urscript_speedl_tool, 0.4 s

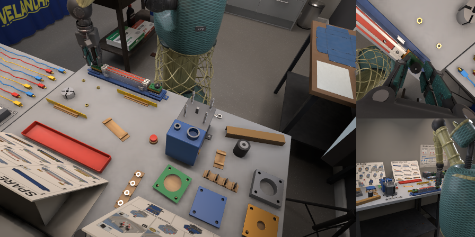R -341 595 796, 0 100 0, -100 0 -5, 33. Base. Camera 668, 6 78 62, 100 -8 0

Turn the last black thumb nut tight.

speedl(in_tool([0.000, 0.001, 0.000, 0.00, -0.01, -2.23]), a=5)
rq_move(180)
set_base([0.000, 0.000, 0.000])
